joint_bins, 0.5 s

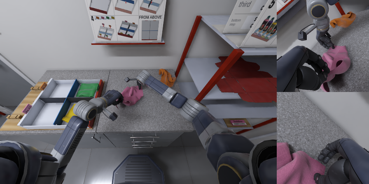R joints 4 56 -64 54 22 -59 45, 649 -8 16, 1 0 -100, 100 8 1, 30, tips 15 24 124, 24 69 125, 6 70 126, -10 40 66, -21 39 60. L joints 88 24 -103 123 27 -60 -1, 443 115 106, 27 -14 -95, -84 45 -31, 0, tips 16 -48 121, 24 -54 124, 6 -51 122, -10 -43 56, -22 -42 51. Torso joints 650. Base. Head 0 52. Camera 109 1 634, 61 0 -79, 0 -100 0

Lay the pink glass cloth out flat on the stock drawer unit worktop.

127 127 128 125 128 131 128 55 128 134 126 128 126 127 128 125 127 127 128 127 128 128 127 127 128 129 127 128 128 128 0 128 128 128 128 128 128 128 128 128 128 128 128 128 128 128 128 128 128 128 128 128
